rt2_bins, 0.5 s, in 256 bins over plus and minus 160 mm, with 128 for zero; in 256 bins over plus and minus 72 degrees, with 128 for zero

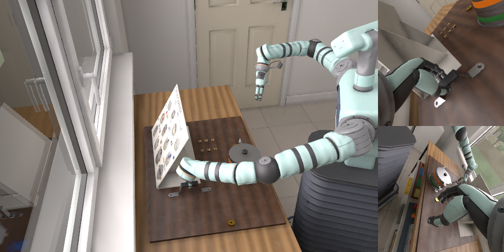R 429 -224 1015, 1 0 -100, 8 100 0, 48, tips 13 9 105, 20 69 106, 5 69 105. L 635 288 868, 0 0 -100, -46 89 0, 20, tips 13 -22 105, 21 -54 106, 6 -54 106. Base. Camera 280 1259 1954, 26 -75 -61, -95 -30 -4

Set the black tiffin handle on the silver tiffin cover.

0 128 128 128 128 128 128 104 128 128 128 128 128 128 128 128 128 127 127 143 128 128 129 247 129 116 125 128 134 126 127 133 126 128 128 128
